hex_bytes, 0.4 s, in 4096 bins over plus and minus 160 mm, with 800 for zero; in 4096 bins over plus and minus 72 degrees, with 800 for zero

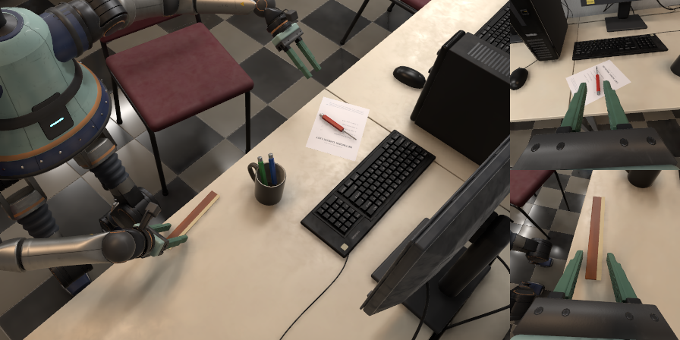R -150 1150 597, 40 74 54, 81 0 -59, 44. L 209 1029 1062, 63 50 -59, -68 0 -73, 30. Camera 1172, 4 82 57, 100 -4 0

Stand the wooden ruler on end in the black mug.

7B17FF86380080080074A800800800800800800A04
